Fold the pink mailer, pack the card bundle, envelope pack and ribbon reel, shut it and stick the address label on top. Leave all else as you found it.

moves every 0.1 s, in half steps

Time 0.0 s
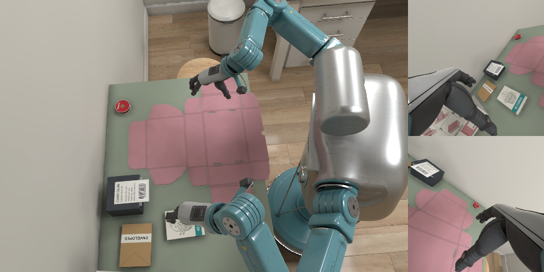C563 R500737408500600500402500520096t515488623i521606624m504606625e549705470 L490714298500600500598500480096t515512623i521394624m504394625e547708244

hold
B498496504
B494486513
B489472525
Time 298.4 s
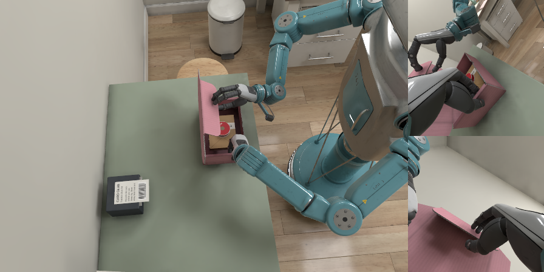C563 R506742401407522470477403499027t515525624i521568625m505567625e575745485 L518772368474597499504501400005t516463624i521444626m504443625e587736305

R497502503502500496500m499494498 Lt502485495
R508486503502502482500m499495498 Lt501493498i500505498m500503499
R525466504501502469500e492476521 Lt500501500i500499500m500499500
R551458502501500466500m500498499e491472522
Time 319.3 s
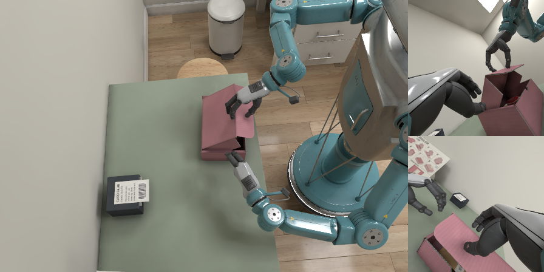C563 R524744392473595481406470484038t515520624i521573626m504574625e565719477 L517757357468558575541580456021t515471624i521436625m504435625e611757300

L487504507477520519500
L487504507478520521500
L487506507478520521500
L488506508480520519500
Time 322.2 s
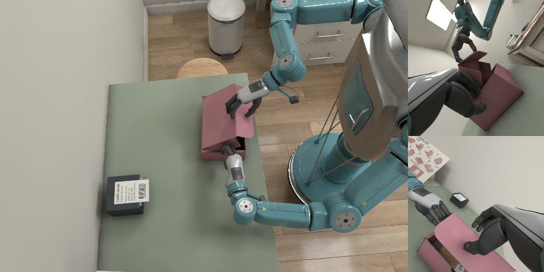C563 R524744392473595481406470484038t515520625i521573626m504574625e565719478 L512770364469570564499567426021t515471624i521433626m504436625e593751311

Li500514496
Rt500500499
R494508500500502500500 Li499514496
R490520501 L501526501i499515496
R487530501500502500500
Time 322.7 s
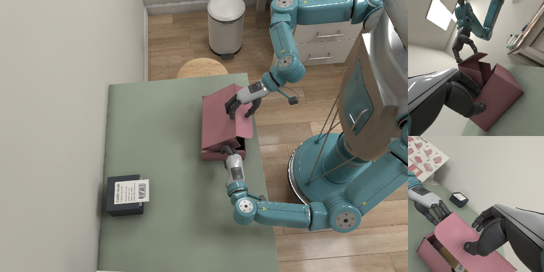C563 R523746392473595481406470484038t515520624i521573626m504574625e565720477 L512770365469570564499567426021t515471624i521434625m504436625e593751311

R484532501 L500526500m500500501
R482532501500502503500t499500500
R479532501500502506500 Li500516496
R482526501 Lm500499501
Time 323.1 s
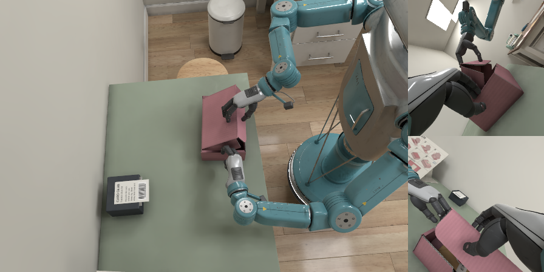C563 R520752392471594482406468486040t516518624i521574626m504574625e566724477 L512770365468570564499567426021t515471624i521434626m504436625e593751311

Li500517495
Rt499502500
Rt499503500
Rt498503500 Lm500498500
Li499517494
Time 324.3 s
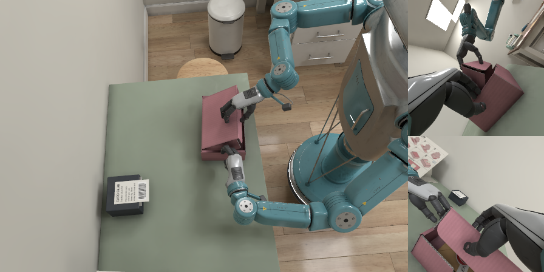C563 R520753392471594481406468486040t515519624i520574625m504574625e566724477 L512770365469570564499567426021t515471624i520434625m504436625e593751311

R503522500498500516500t500507499i500497500m500497499e504514510
R507530502496500523500
R510532502496500525500 Lm501496502
R510534502496500525500
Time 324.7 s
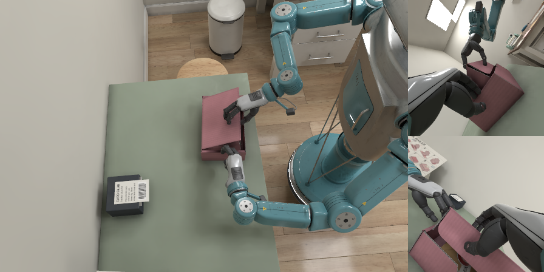C563 R521757392457588479412454487037t515521624i521573625m504573625e567729479 L512770365468570564499567426021t515471624i521434626m504436625e593752311

R511534503498500527500t500504500m500498500
R510526505t500503500 L501518499i499520494
R504514510502500490500t500502500i500499500m500499500 L500500494494502497500i499520493
R500504514504502472500t499501500e494478511 L499482482494504497500
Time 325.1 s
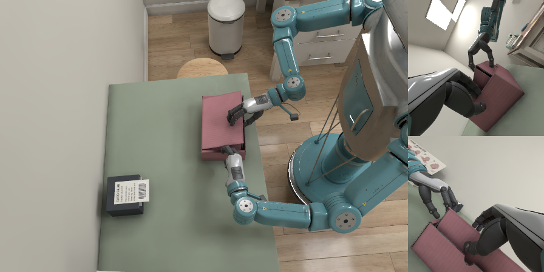C563 R524761393450584478416447487038t517520624i521573625m504575626e569734481 L512769365470571564499567426021t515471624i521436626m505434626e593751311

R499500517504502466500t498501500i501500500e493472510 L497466456m499499500
R500500514504500466500t498501500i500501500e494474508 L507462452495494494500i500505498m499501499
R501502510504500466500 L522468474489482488500i501488505m500502499
R501502507505500468500i500501500 L536478491484474482500i501484506m500502499
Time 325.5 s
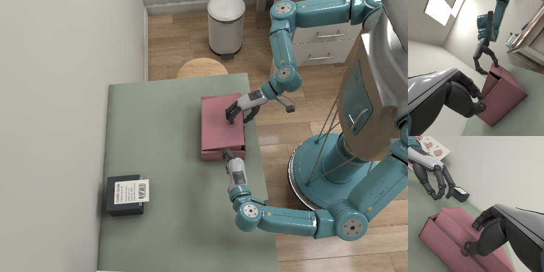C563 R524761396472594481406469486039t515521624i521574625m504575626e567728482 L514763357470575558506563422014t515471624i521449621m504434626e596747303

R501502501505500468500t500499500m500498500 L540484496484474480500i500486504e553488445
R500502500505500465500 L538484497484474480500e544480451
R500504500505500465500 L537484496484472480500
R501506499504500466500m500497499 L537482496484472480500
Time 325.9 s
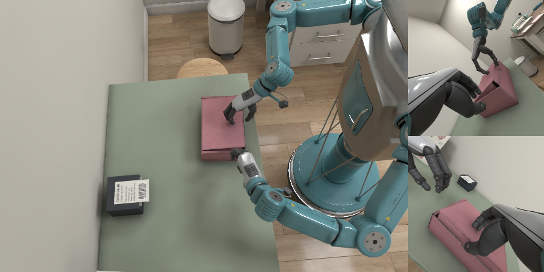C563 R525762396496599486401494485039t515520624i521574625m504575626e566724479 L522759355472586542531549419020t515471624i521436625m504435625e606743292

R501508499502500468500 L537482496485472481500
R500512500505500468500m499497499 L537484496485472481500
R499516499505500468500 L537484496485472478500
R500518497504500475500 L527488497489478483500
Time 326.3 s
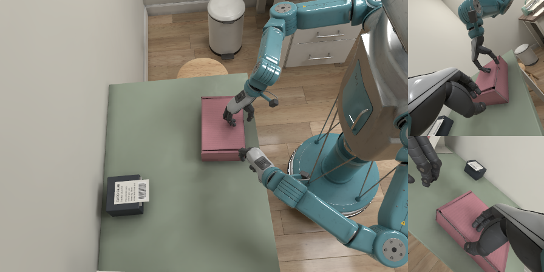C563 R526764396520597489403519485038t515520624i521574625m504573624e565723474 L531756354478594525554533423021t515471624i521436625m504435625e612733284

R501520499502500487500m500499501 L513494499495490491500
R500516500m500500501
hold
Rm501502501
Rm501503502
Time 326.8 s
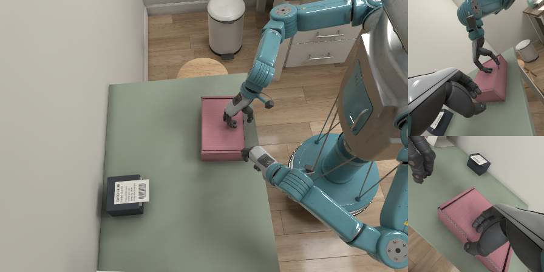C563 R526766396525596490404524485037t515520624i521573625m504571624e565724472 L533755354480596522559529425021t515471624i521436625m504435625e612732284

Ri500501501m501504502
hold
Rm500505502
R500484503500500503500m500505502
R498440507498500510500m500506502e495466515
R500420530498494513500m500502500
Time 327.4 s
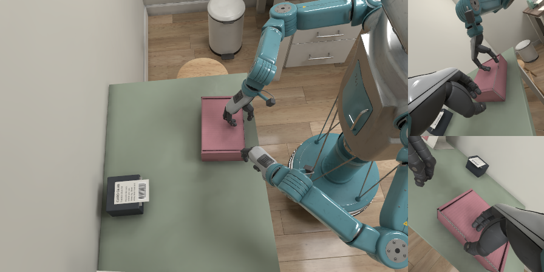C563 R526763397524597490404522485039t515520624i521574626m504575626e565721474 L532755353480596522559529425021t515471624i521436625m504435625e612732284

R513440567501486513500m500499499
R522472594502482511500m500498499
R526488604501480510500
R528496606503478509500
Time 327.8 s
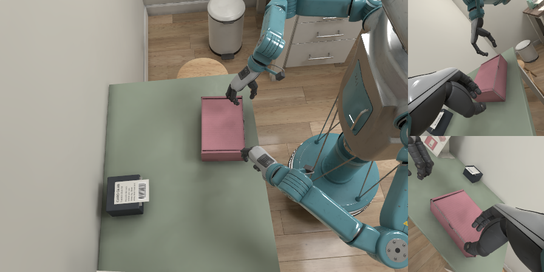C563 R530752415514599492404512473039t515520624i521574626m504574626e568719493 L532755354480596522559530425021t515471624i521436625m504435625e612732284

R529498604504478507500e550496609
R528498606503478509500
R528498606503478509500
R528498606504478507500
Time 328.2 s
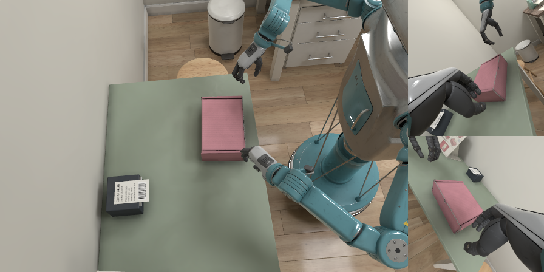C563 R535751435509600496409506460039t515520624i521574626m504574626e581718516 L532755354480595522559530425021t515471624i521436625m504435625e612732284

R528498606504478507500
R529500604503480509500
R528498606504480510500
R523498583504484507500
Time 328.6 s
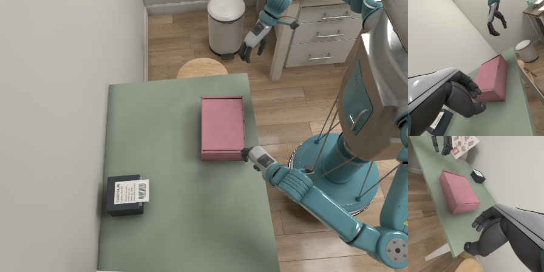C563 R541751461501600499417500444039t515520624i521574626m504574626e601716534 L532755354480596522559530425021t515471624i521436625m504435625e612732284

R510498540
L499502499
hold
R500502500
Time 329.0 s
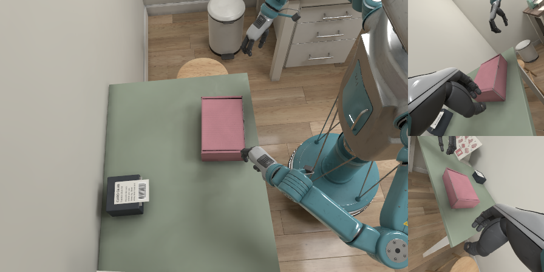C563 R542750466500600500419500441039t515520624i521574626m504574626e606715537 L532755353480596522559530425021t515471624i521436625m504435625e612732284

hold
hold
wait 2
B504502501
B515506502
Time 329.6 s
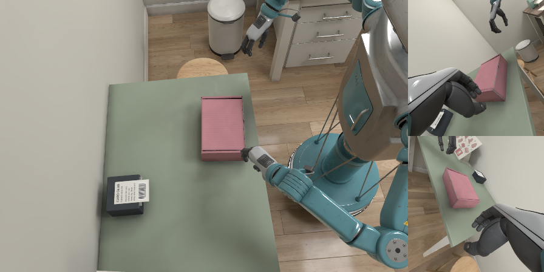C563 R542750466500600500419500441039t515520624i521574626m504574626e605715536 L532755353480596522559530425021t515471624i521436625m504435625e611732283

B530511504
B541515506
B544517507
B540516506
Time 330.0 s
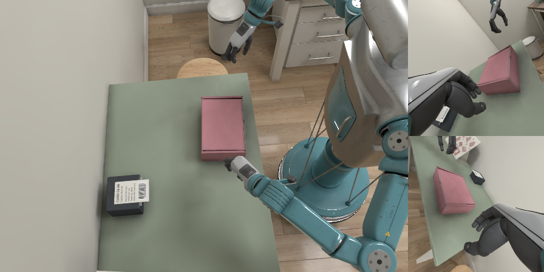C563 R527751459500600500420500440039t515520624i521574626m504574626e587715529 L519755346480596522560529425021t515471624i521436625m504435625e598732276

B530511504
B515505502
hold
hold
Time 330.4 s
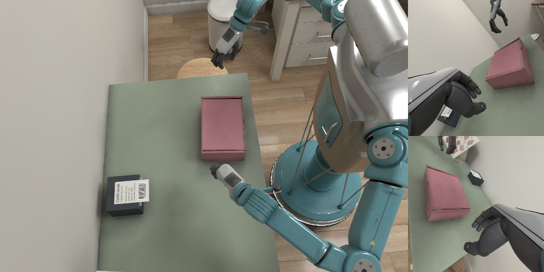C563 R515751453500600500420500439039t515520624i521574626m504574626e577715525 L509755340480596522561529426021t515471624i521436625m504435625e590732272

hold
hold
hold
hold
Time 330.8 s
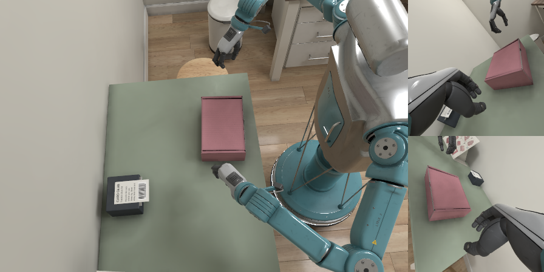C563 R516751453500600500420500439039t515520624i521574626m504574626e578715525 L509755340480596522561529426021t515471624i521436625m504435625e591732273

hold
hold
hold
hold
L500498503
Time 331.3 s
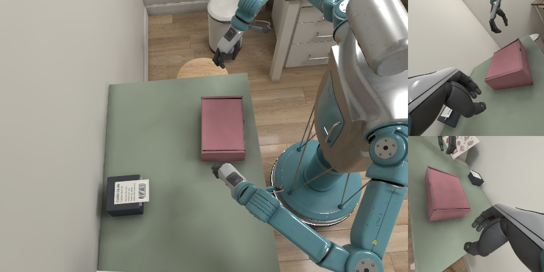C563 R516751453500600500420500439039t515520624i521574626m504574626e578715525 L509755340480596522561529426021t515471624i521436625m504435625e590732273

L497494508506502503500
L494484522511506509500
L490472536518510513500e491502505
L484456548526512519500e487500507
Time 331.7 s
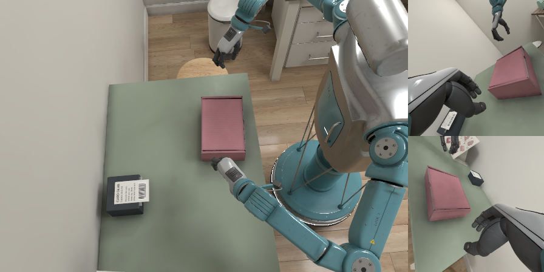C563 R516750453500600500420500439039t515520624i521574626m504574626e578715525 L507750346474591532554541427021t515471624i521436625m504435625e589732273

L477442554535512525500e484504509
L470430556540508531500e481506512
L461418552544502535500e478506512
L453408541547492536500e475508515
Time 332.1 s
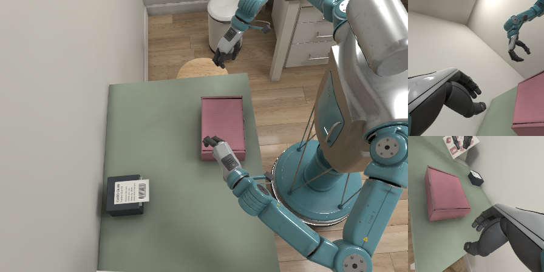C563 R516751453500600500420500439039t515520624i521574626m504574626e578715525 L501736358459573555539569439021t515471624i521435625m504435625e585733276

L443408524547482533500e474508519
L431414505546470528500e472506520
L421430486540458520500
L416456469532450511500e472506523
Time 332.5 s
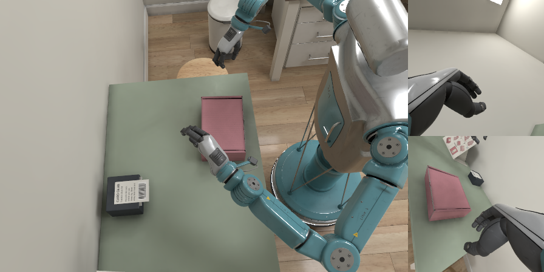C563 R516751453500600500420500439039t515520624i521574626m504574626e578715525 L483715359431539561532592476021t515471624i521435625m504435625e579734280

L416480458525444501500e472508526
L420512449515442486500e471506525
L428540450505444476500e472502523
L442564453495448466500e474498522
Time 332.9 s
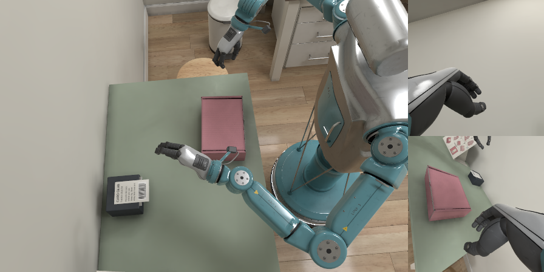C563 R516751453500600500420500439039t515520624i521574626m504574626e578715525 L466720347416544532547588501021t515471624i521435625m504435625e573735285

L463576461489454461500e475498520
L480582470484464457500e478498521
L491580476483472458500e481496518
L502572482483480461500e484494515
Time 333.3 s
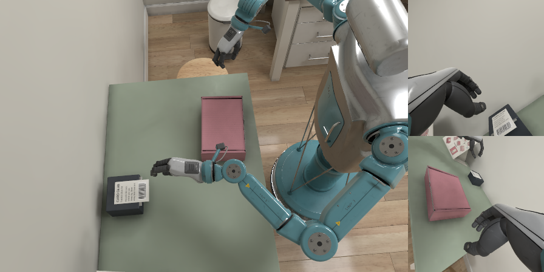C563 R516750453500600500420500439039t515520624i521574626m504574626e578715525 L462738339429571505571570506021t515471624i521435625m504435625e568734289

L509560489484486466500e487496512
L510544493488492473500e488496511
L507526496492494483500
L504512499
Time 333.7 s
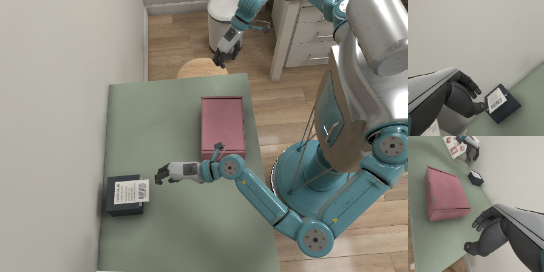C563 R516751453500600500420500439039t515520624i521574626m504574626e578715525 L465747338442581496581558506021t515471624i521435625m504435625e566733291

hold
hold
hold
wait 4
L492524500500500514500t500501500i500499500m500499500
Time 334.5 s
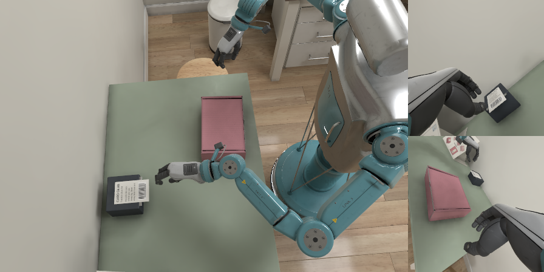C563 R516750453500600500420500439039t515520624i521574626m504574626e578715525 L464747338441581496581559506021t515471624i521435625m504435625e566734291

L484548498498500530500
L483560499497500535500
L482558501497500535500
L480560499499500537500
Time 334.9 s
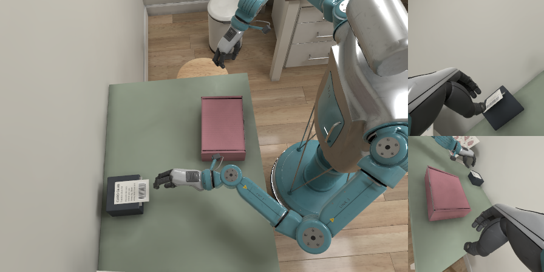C563 R516751453500600500420500439039t515520624i521574626m504574626e578715525 L460759337423564494563577505022t515472624i521435625m504434625e570746295

L475560499497500535500e514560547
L453550497496500528500e490538559
L435536498498502521500e465514568
L448520500498502513500
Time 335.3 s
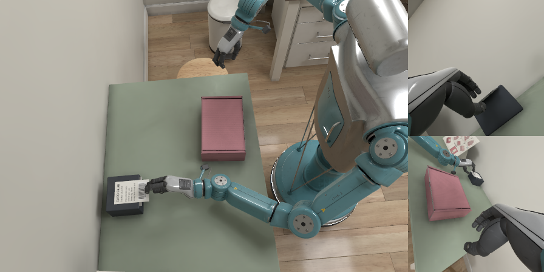C563 R516751453500600500420500440039t515520624i521574626m504574626e578715525 L449769337413548494548588503022t515472624i521435625m504434625e568755308

L469506499
L484498498
L490498498
hold
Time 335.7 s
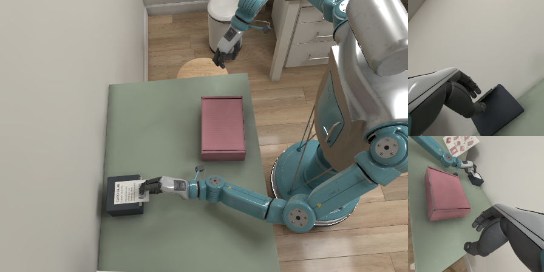C563 R516751453500600500420500439039t515520624i521574626m504574626e578715525 L445769336412547494547588503022t515472624i521435625m504434625e565754312

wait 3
L500500500
hold
hold
Lt500496500i500504500m500505500
hold
Li500504500m500505500
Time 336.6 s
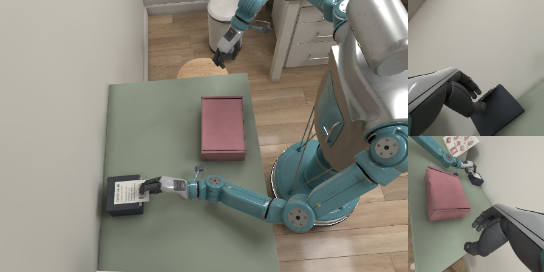C563 R516751453500600500420500439039t515520624i521574626m504574626e578715525 L445769336412547494547588503017t515469624i521437625m504438625e565754312

Lt500497500i500504500m500505500
Li500504500m500505500
Lt500497501i500505500m500505500
Lt500497501i500505500m500505500
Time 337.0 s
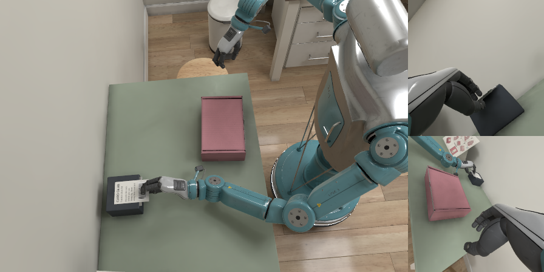C563 R516751453500600500420500439039t515520624i521574626m504574626e578715525 L445769336412547494547588503010t515467624i521441625m504443625e565754312

Lt500496500i500505500m500505500
Lt500494500i500505500m500505500
Lt500494500i500505500m500501500
hold
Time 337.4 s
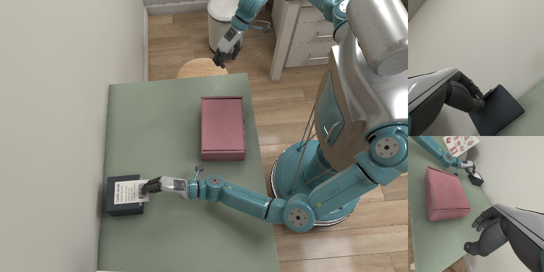C563 R516750453500600500420500439039t515520624i521574626m504574626e578715525 L446769336412547494547588503002t515463625i521446626m504447626e565754312

Lt500496499i500503499m500503499
Lt501490496i500507497m501506497
Lt502485493i499510495m501508496
Lt502483493i499511495
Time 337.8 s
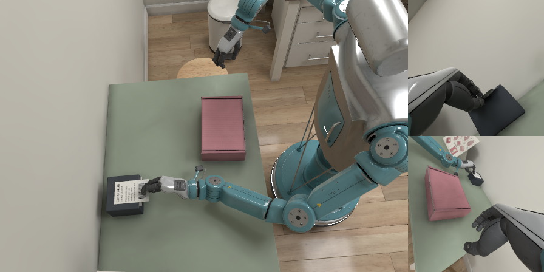C563 R516751453500600500420500439039t515520624i521574626m504574626e578715525 L445768336412547494547588503000t515461625i521447626m504447626e564753312

L500500500t501485494
L503494500t501486495m500507497
L506480500
L508466500
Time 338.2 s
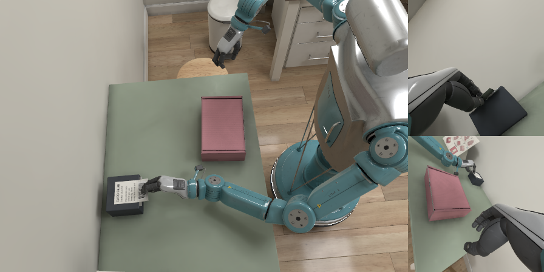C563 R516751453500600500420500439039t515520624i521574626m504574626e578715525 L445766336412547494547588503000t515459624i521449625m504448625e565753311

L511448500
L510436499
L508428500
L507426502e494470473
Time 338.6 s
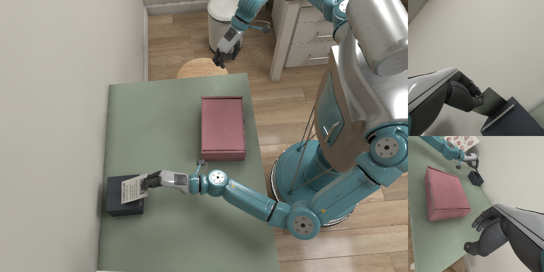C563 R516751453500600500420500439039t515520624i521574626m504574626e578715525 L448755336412547494547588503000t515459624i521449625m504449625e566751306

L504442502
L501472501
L500496500
hold
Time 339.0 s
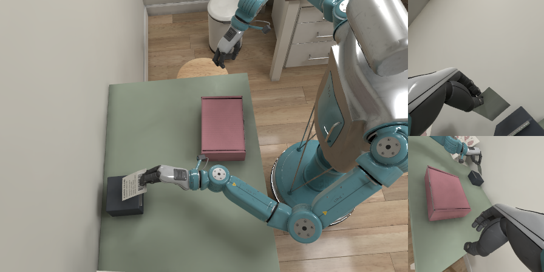C563 R516751453500600500420500439039t515520624i521574626m504574626e578715525 L448746337412547494547588503000t515459624i521449625m504449625e565747303

hold
hold
hold
hold
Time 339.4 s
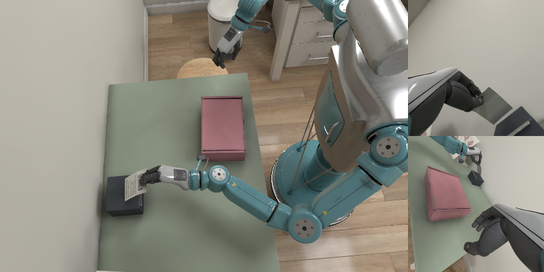C563 R516751453500600500420500439039t515520624i521574626m504574626e578715525 L448746337412547494547588503000t515459624i521449625m504449625e565747303

R491496481501486501500t500505500i500494500m500495500 L527500526
R483492464501470504500 L555498553
R480490455503464506500m500495500 L566500562501502499500
R482488457503466506500i500496499m500499500 L566498562e514516498
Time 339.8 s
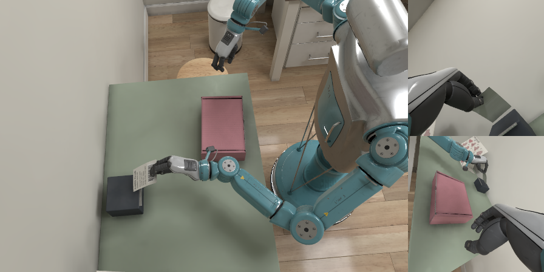C563 R513749447497600501432499427030t515524624i521568626m504570626e572716522 L458746346412547494547588503000t515459624i521449625m504449625e568751302

R482490457503466506500t501506499i500495498m500498499 L566500562500502500500
R479490457503466506500t500501500i500500499m500499500 L563500562
R479490457501466504500i500502500 L563500562500502500500
R480490458501466504500i500503501 L564498563500504500500
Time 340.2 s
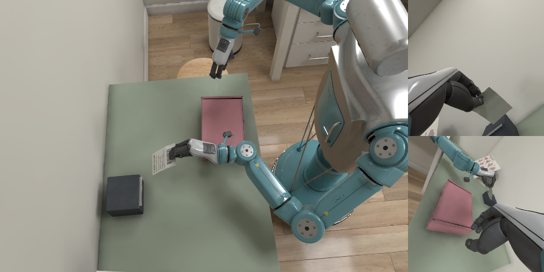C563 R509747439494600502450498413025t515527624i521566625m504568625e563718514 L470745358412547495547588503000t515459624i521449625m504449625e571755304

R480490458503466506500 L564498563e505520520
R480490458503464506500 L564500563500502500500e503518524
R480490458503464506500 L565500560500502500500
R480490458503466506500 L566498562
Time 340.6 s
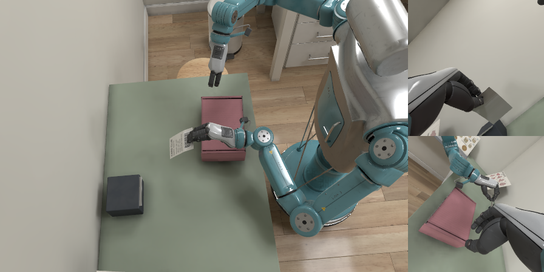C563 R504745428489599501478499402027t515526624i521568625m504568625e554718505 L486745373412547497547588501000t515459624i521449625m504449625e572760310

R482490457504466504500 L564498563500502500500
R482490460501468504500 L564500563e504522543
R488494476500480503500 L563500562500502500500
L564498563
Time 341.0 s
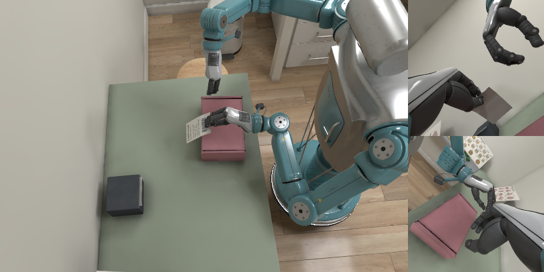C563 R501743420486599500500500400027t515526624i521568625m504568625e548717496 L500745387412547499547588501000t515459624i521449625m504449625e573765320

R500500500 L564498563500502500500
L565502560
L555522550500502500500e516518540
L541540538
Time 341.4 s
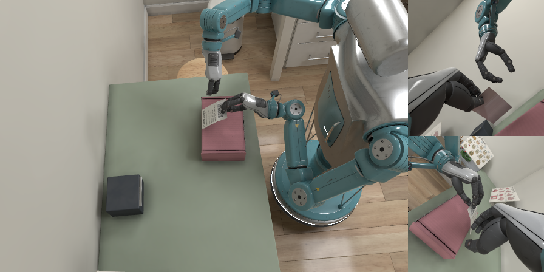C563 R501743420486599499500500400027t515526624i521568625m504568625e548717496 L512745398412547500547588501000t515459624i521449625m504449625e576770331

L523542522
L512536507
L511530500
L514530498
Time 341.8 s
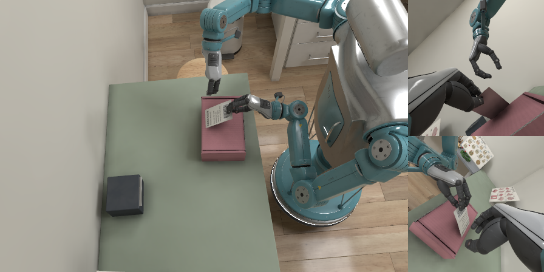C563 R501743420486599499500499400027t515526624i521568625m504568625e548717496 L517754402412547500547588500000t515459624i521449625m504449625e580773332

L516530499
L516530499
L514532500e509504492
L510528499
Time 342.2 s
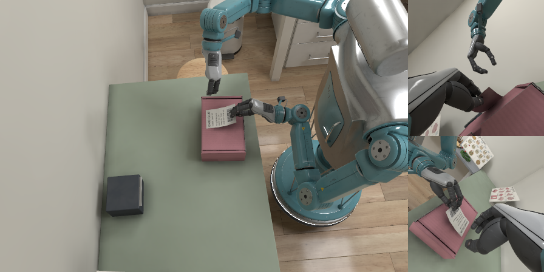C563 R501743420486599499500499400027t515526624i521568625m504568625e548717496 L521761402412547500547588500000t515459624i521449625m504449625e584774330

L504516499
L501506501
hold
L500500500
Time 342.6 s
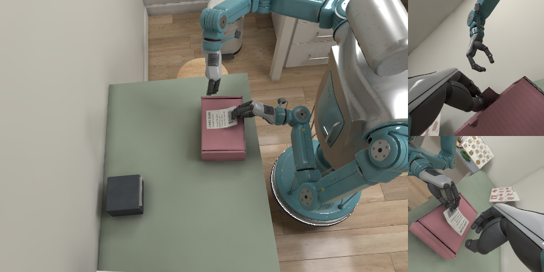C563 R501743420486599499500499400027t515526624i521568625m504568625e548717496 L521763402412547500547588500000t515459624i521449625m504449625e584775330

hold
hold
R501500501
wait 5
Lt501488496i499511495
hold
hold
